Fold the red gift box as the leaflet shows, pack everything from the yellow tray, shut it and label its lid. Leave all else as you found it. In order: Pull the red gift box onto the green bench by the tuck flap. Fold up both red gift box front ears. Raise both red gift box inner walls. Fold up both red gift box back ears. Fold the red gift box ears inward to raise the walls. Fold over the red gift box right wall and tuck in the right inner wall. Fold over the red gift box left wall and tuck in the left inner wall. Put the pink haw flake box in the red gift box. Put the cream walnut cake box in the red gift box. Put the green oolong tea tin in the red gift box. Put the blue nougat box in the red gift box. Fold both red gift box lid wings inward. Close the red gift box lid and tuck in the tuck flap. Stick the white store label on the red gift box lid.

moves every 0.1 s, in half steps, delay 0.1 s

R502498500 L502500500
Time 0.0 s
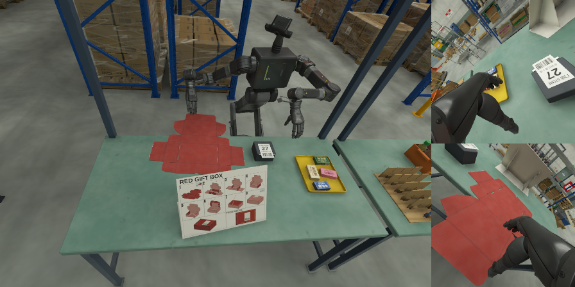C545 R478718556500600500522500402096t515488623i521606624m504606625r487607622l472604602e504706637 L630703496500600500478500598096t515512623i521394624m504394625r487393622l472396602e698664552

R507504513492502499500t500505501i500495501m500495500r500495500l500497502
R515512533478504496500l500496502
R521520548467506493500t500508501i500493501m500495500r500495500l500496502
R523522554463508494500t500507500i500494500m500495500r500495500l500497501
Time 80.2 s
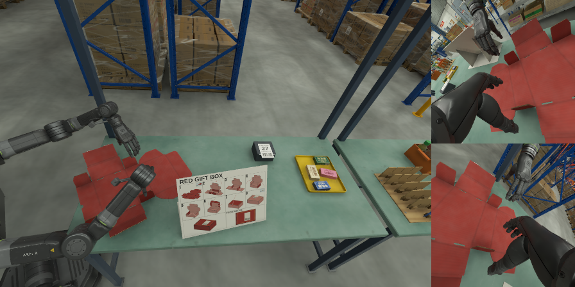C545 R433710391500600500467500594096t517489623i520603625m504600625r487595624l472591608e396696321 L398710443500600500424500566096t515512623i521395625m504393625r487393622l472395602e312694453

Rl500505498
Rm500501500r500504499
hold
Rl500502499
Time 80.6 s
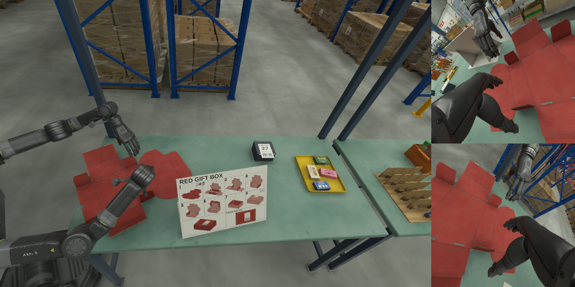C545 R433710391500600500467500594096t515488623i521605624m504606625r488607622l472603603e396696321 L398710443500600500424500566096t515512623i521395625m504393625r487393622l472395602e312694453

hold
R485500491502498498500t500510501i500490501m500494500r500495500l500497501 L496500500t500492502i500505501m500505500r500505500l500504502
R459506474505496489500m500489500r500489500l500492504 L494506499502504498500
R436514458508492483500t500509501i500492501m500494500r500489500l500492504 L492510497502508498500t500491501i500505500m500506500r500505500l500504502
R418518448510490479500t500506500i500494500m500495500r500489500e496566402 L491514495502512498500t500494500i500506499m500509500r500508499l500505503
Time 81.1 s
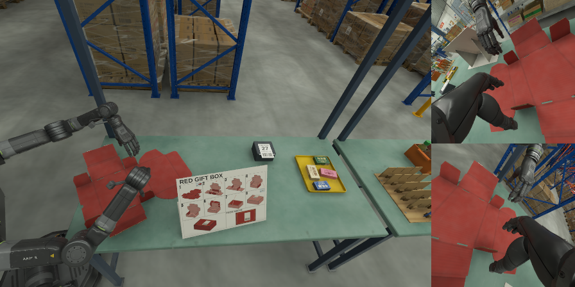C545 R428711388505600502465500594086t515497624i521596625m504598625r488599622l472599605e397700316 L397711443501600501426500567089t515505624i521403627m504398625r487398622l472399604e312695453

R410520445512490477500t500508500i500493500m500493500r500494500l501493503 L489516495504512498500t500495500i500503498m500512500r500511500
R404522439512488477500t500506500m500488500r500495500l501491503 L490522497504512496500t500495500i500503498m500512500r500511500l500505503
R406524441512488477500t500507500i500493500m500488500r500494500l500491502 L490522497502512496500t500493500i500506499m500506500r500506500l501508503
R406524441512488477500t500506500i500494500m500488500r500489500l500493501 L490522497502512496500t500489500i500511500m500505500r500508500l501511503
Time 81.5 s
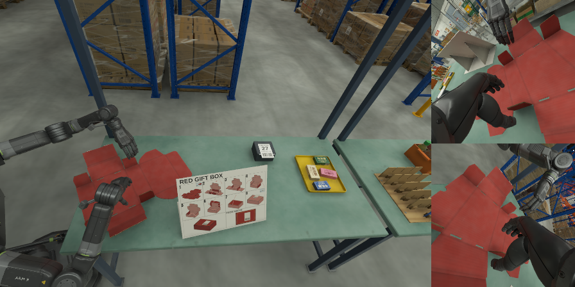C545 R411715377521597512458498591070t515504624i521589625m504589625r488590622l473589609e395713295 L396715442503600503432500573073t515498624i521409625m504411625r487410622l472405607e311698454

R406524439512488477500t500507500i500493500m500494500r500489500l500494500 L488522497504514498500t500488500i500511500m500506500l500511501
R406524439512488477500t500510500i500490500m500495500r500489500l500495500 L488522497504514498500t500489500i500511500m500511500r500510500l499509500
R408526441512488477500t500512500i500488500m500494500r500494500l500495500 L490520497502512496500t500490500i500505500m500512500r500506500
R410526441512488477500t500511500i500490500m500493500r500495500l500496500 L490520497502512496500t500491500i500505500m500512500r500509500l500507499
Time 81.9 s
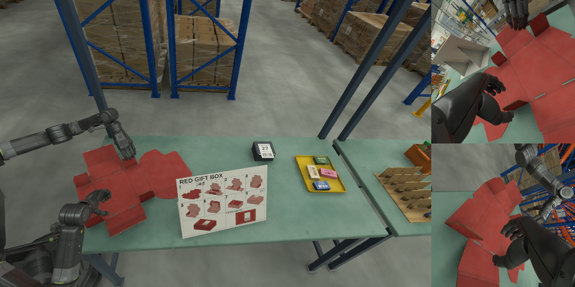C545 R393721364537590522450499587050t515514624i521578625m504579625r488577622l473581609e387719274 L394720442505600504439500579048t515485624i521423626m504420625r487420622l473421610e310702455

R412526444512488477500t500503500i500495500r500495500l500496500 L492520497502512496500t500498500i500506500m500505500r500505500l500503499
R436518462508492483500t500503500i500498500m500495500l500496500 L494514499502508498500t500497500m500503500r500505500l500503500
R470508485t500501500m500499500l500495500 Li500502500r500504500l500502500
Rt501510498i500494499m500498499 L498500502t500489498i500504499m500504499
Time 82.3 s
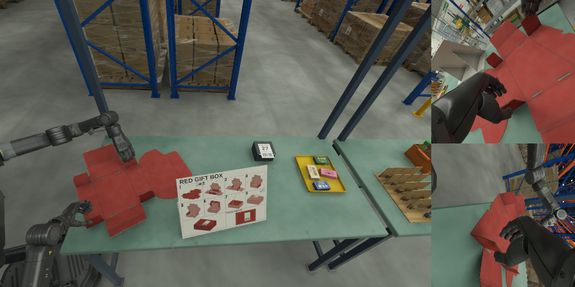C545 R378725355547582531445500583035t515521624i521571625m504572625r488571622l472576609e375715252 L393724441508600505444500583035t515479625i521429626m504428625r487426622l472425609e308705455

Rt500501500i501500500m500499500 Lt500498500i500501500m500501500
Rt500507499i500497500m500497500
Rt499497501i500503501m500499501
hold
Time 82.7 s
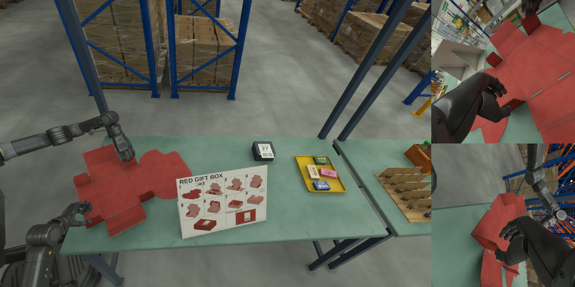C545 R379725355547583531445500583027t515527624i521568625m504570625r488571622l472573609e374714251 L393724441508600505444500583030t515475624i521430626m504430625r487429622l473427609e308705455

Rt500496501i500502500 L496496500
hold
hold
R509516507 L498518502
R517532512t500504500i500498500m500497500r500497500l500497500 L500538502t500497500i500504500m500502500r500503500l500503500e496514500
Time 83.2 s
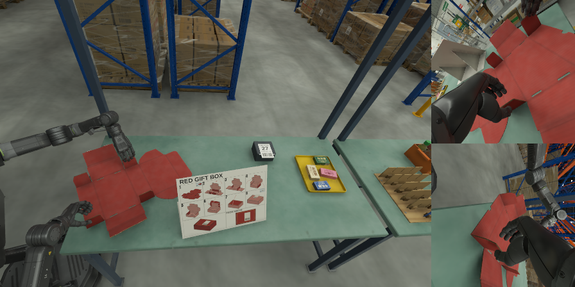C545 R379725355547583531445500583032t515524625i521570625m504570626r488571622l472573609e374714251 L393724441508600505444500583031t515476624i521430626m504430625r487429622l473427609e308705455

R517532512t500506500i500496500m500494500r500495500l500495500 L502540502t500495500i500506500m500505500r500506500l500505500e496514500
R511518507i500496500r500495500l500495500 L500524502i500506500l500505500
R502508504t500505500i500495500m500494500r500495500l500495500 Lt500495500i500506500m500505500r500506500l500505500
R498500502t500504500i500496500m500496500r500495500l500495500 Lt500496500m500505500r500505500l500505500
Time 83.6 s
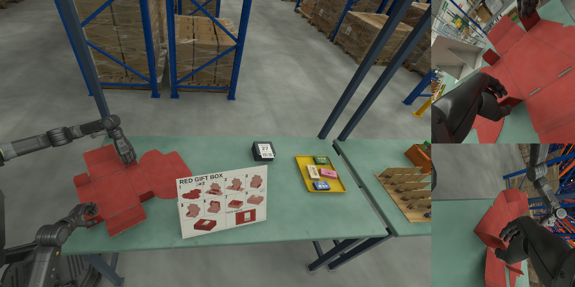C545 R382731357546583531445500583023t515529625i521567625m504565626r488566622l472568609e374717252 L394731441508600505444500583023t515472624i521435626m504434625r487434622l472431609e307708455

Ri500495500 Lt500499500i500502500m499500500
Rt500505498i500498499m500498499r500494500l500494500 L498498502t500492497i500506498m500502499r500506500l500507500
Rt501518494i500491498m500494498r500495500l500495500 Lt499498500i500503500m500502500r500503500l500502500
Rt500504500i500496500m500495500r500496500l500496500 L498498500t499497500i500505500m500504500r500506500l500505500
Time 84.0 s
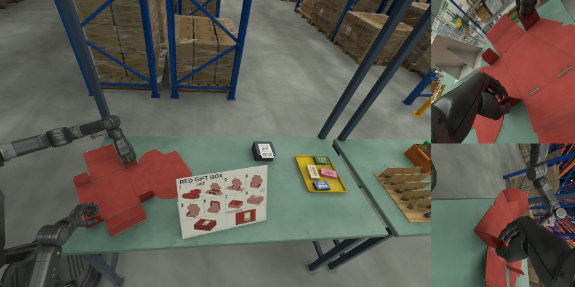C545 R382732358547583531445500583014t515533624i521562625m504561625r488561622l472563609e374718252 L394731441508600505444500583014t516468624i521440625m504437625r487440622l472437609e307708455

Rt500499502i500498501r500495500l500494500 Lm500504500r500506500l500505500
Rt500498501i500501500m500501500r500497500l500498500 Lt500497500i500505500m500505500r500506500
Rt502519492i499489496m500494497r500496500l501496500 Lt500496500i500505500m500504500r500504499l501505500
Rt504534482i499481492m501489495r500497500 Li500505500m500504500
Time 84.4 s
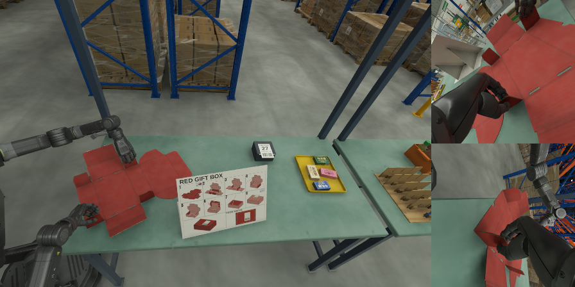C545 R382732358547583531445500583005t515538624i521558625m504557625r488555622l472556609e374718252 L394731441508600505444500583006t515465624i521445625m504442625r487447622l472443609e307708455

Rt505535479i499480491m501488495r501493497 Lt500501500m500505500
Rr501492496 Li500501499l500501500
Rl500499500 Lt501491497i500506498m500501499l500504500
Rr501494497 Lt503473490i499513495m500504497r501503499
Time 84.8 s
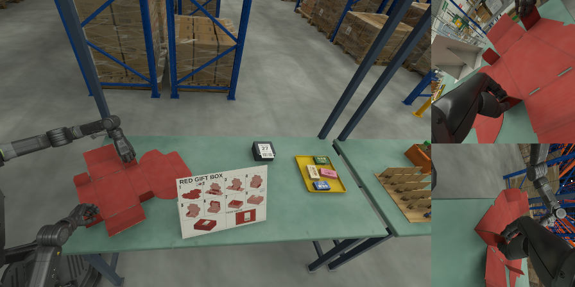C545 R382732358547583531445500583000t516543622i521554624m505554624r488554622l473554609e374718252 L394731441508600505444500583002t514465624i521449626m504448625r487448621l473447609e307708455

Lt506461480i498520490m501507495r501504498
R500498500498500502500 Lt506461478i498523488m501509495r501506497
R504496504493500509500 Lt506461477i497524487l501503499
R511492509488500519500 L496498500502500498500m500509495
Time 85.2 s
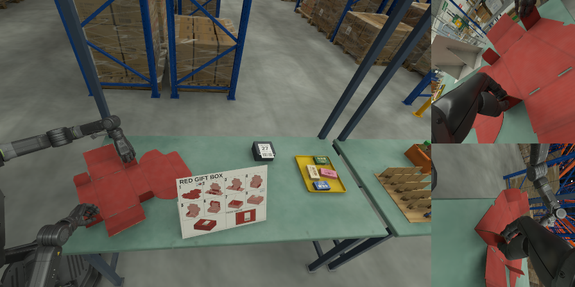C545 R382732357546583531444500583000t516543622i522554624m505554624r488554622l473553609e374718252 L394731441508600505444500583000t515461624i521449626m505448624r487448621l472450610e307708455

R517490514482502526500 L492498497507500491500t506462478l502503499
R522492516479502530500 L485496493512500483500
R522494516479502532500 L477496488516500474500
R522498518479500534500 L474498484519500468500
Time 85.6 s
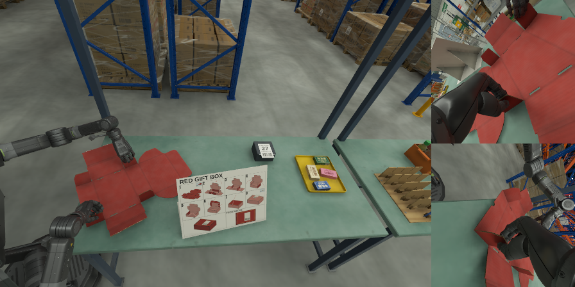C545 R385731359532592521444500583000t516542622i522554624m505554624r488554621l473553609e381721263 L393731441514599510445499583000t515461624i522449626m504448624r487448621l472451609e304710457

R522502518477500532500 L472500483521500466500
R524504518477502532500r500495498 L472504483521500468500
R526508518479502530500 L474508482521500468500
R526512518481502528500 L474510482521500468500i497525487l504502499
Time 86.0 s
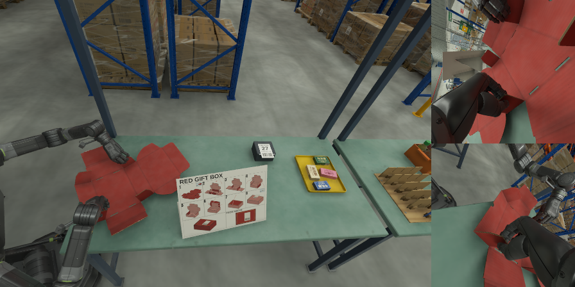C545 R389730362510599507444500583000t516542622i522554624m505554624r488554621l473553609e387721277 L389730438535591524444500583000t515460624i522449626m504448624r487448621l471452609e293718463

R526516518488502517500 L474514482521500468500
R526522520496502504500 L474516482519500470500
R528528519502502496500 L472520481516502482500
R528534517501502492500r501493497 L472524481514500497500
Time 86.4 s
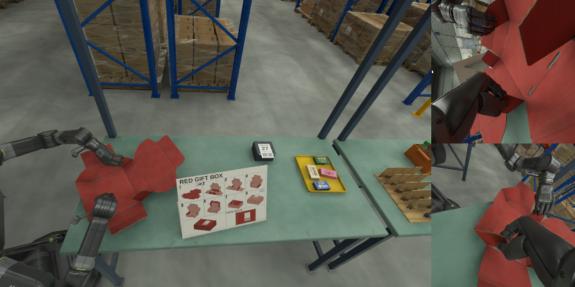C545 R394731365497600499444499583000t516543622i522554624m505554624r487555622l473553609e390721285 L385731436554576537444500583000t514460623i521449626m504448624r487448621l471452609e283724465

R528538515501502492500 L474530480513500505500l505501499
R521540514501502494500 L474534482511500509500
R517540510502502496500i498481491m500489494r501497499 L474540484509500509500
R515540509501502494500 L475544486507500509500i498526486m500507497l503500499
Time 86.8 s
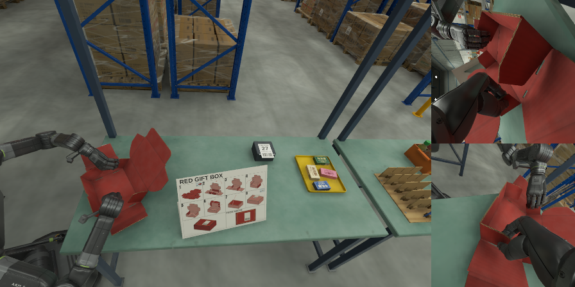C545 R399735369501600501444499583000t516543622i522555624m505555625r487552621l473553609e390722288 L380733432556570544445493583000t514460623i521449626m504449623r488450620l473451609e280726466

R511534507 L479548488507498509500
R504522504i499480490m499487493r500499500 L483548492507498507500i498527485r501502499l498498500
R502514500 L487544495506500503500
L492538499506500499500
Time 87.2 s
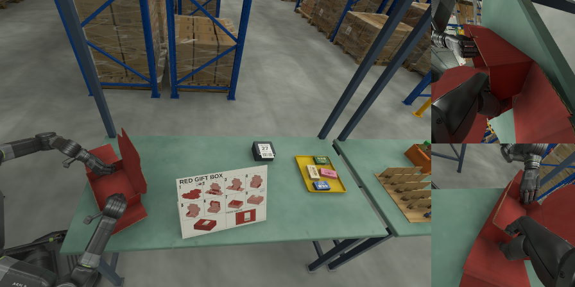C545 R401740371502600502445500583000t515544622i521555624m505556625r488551621l473553609e390724288 L376740429554569548445486582000t515460623i521447626m503449623r488452620l475451608e278729465

L496528500
Rt504525487i498485493m502490495 L498526502500500504500t506462478i498526487r500501500
Rt501509496i499495498m501497498 L498522502
Rt500499500i500501500m500501500r500501500l500501500
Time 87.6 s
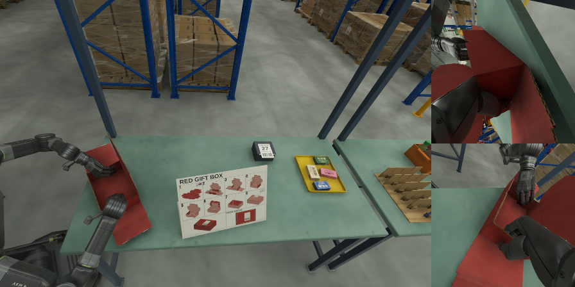C545 R402740371503600502445500583000t516543622i522555624m502555625r487551621l473553609e390724288 L375742428557566550445485582000t515459623i521447626m503450623r488452620l473450608e276730465

Rt500499500r500502500l500502500
Rt500498500i501501500m500502500r500503500l500503500
Rt500498500i500502500m500502500r500503500l500503500
Rt500495500i500505500m500506500r500505500l500506500
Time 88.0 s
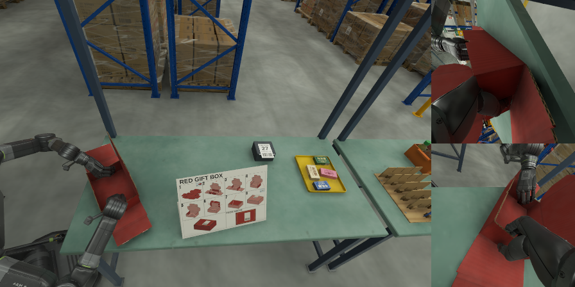C545 R402741371503600502445500583002t515541622i522557625m503557625r487552621l473555609e389725288 L375742428556566550445485582000t515459623i521447626m503449623r488451620l473450608e276730465

R500500500502500500500t500493501i499506500r500510500l499509500
Rt500493502i499504501m501503500r500508501l500507500
Ri499501501
R498490500
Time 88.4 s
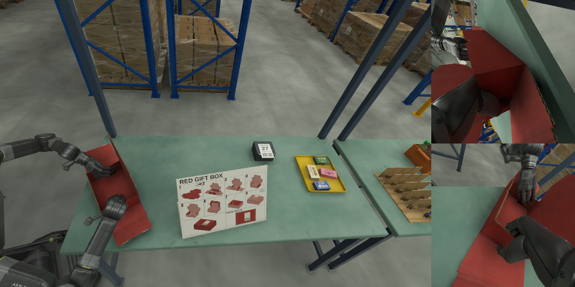C545 R402741370503600503445500583014t515534623i521563625m503563625r487561621l472564609e389725287 L375742428556566550445485582000t515459623i521446626m503449623r488451620l473450608e276730465

R498456500504500500500
R500418498508502501500t500499500
R511400487512504503500
R521406472512504503500t500497500i500502500m500502500r500503500l500503500
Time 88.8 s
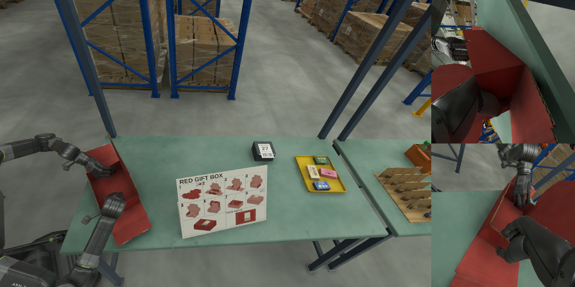C545 R402733370503600505445497584016t515532624i521562625m504563625r487562622l473565609e390722288 L375742428556566550445485582000t515459623i521446626m503449623r488451620l473450608e276730465

R541432450514506503500t500496500i500503500m500503500r500504500l500504500
R560462432516506502500
R569486423516504502500t500495500i500505500m500505500r500505500l500505500
R570496419514504503500
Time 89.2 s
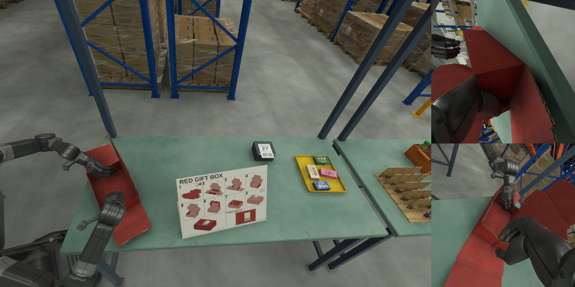C545 R410719361501599516448487585022t515528624i521565625m504565625r487566622l473568609e391717282 L375742428556566550445485582000t515459623i521446626m503449623r488451620l473450608e276730465

R566502417516504502500
R564506415518506502500e481494450
R560510414518506502500
R554516418520508502500
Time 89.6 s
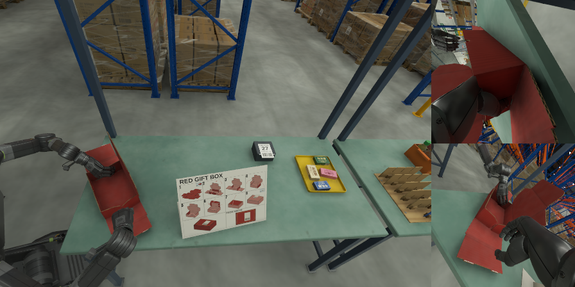C545 R424719345500596528451475584029t515525624i521569625m503569625r487570622l473572609e387716272 L375742428556566550445485582000t515459623i521446626m503449623r488451620l473450608e276730465

R530542455524508504500
R505562493524508504500
R495548509516506502500
hold
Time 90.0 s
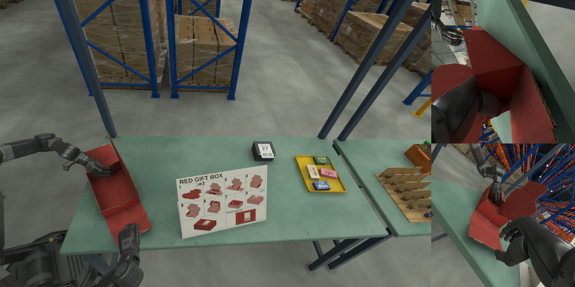C545 R431727335499590544457460581029t515525624i521569625m503569625r487570622l473572609e382721265 L375742428556566550445485582000t515459623i521446626m503449623r488451620l473450608e276730465

R498500502
hold
hold
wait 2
R501498506
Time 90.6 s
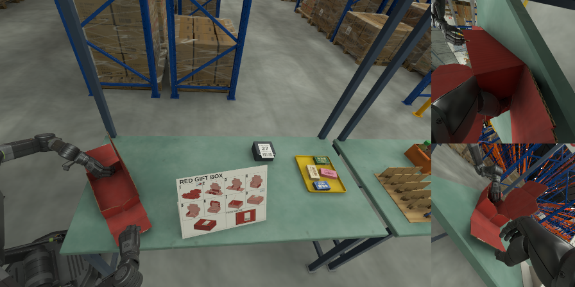C545 R430729335500589546458458580029t515525624i521569625m503569625r487570622l473572609e380723264 L375742428556566550445485582000t515459623i521446626m503449623r488451620l473450608e276730465

hold
R500500504
hold
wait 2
R474504539502496502500t500501500i500499500r500497500l500497500
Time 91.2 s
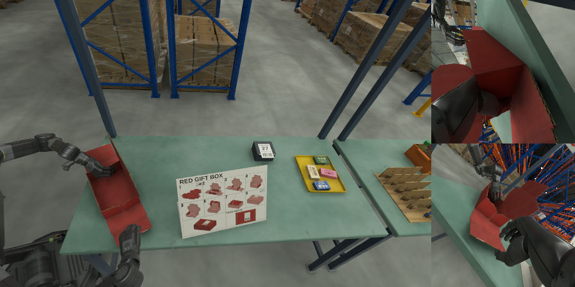C545 R431729336500589546458458580029t515525624i521569625m503569625r487570622l473572609e381723264 L375742428556566550445485582000t515459623i521446626m503449623r488451620l473450608e276730465

R449510575504492502500t501508499i500495499m501498500r500494500l500494500e497522514
R435516597504488502500t500502500i500497500r500498500l500499500e498530524
R437518597504490502500t500503500i500496500m500495500r500497500l500497500e501532530
R439524592504490504500t500506499i500497499m500498499e499536534
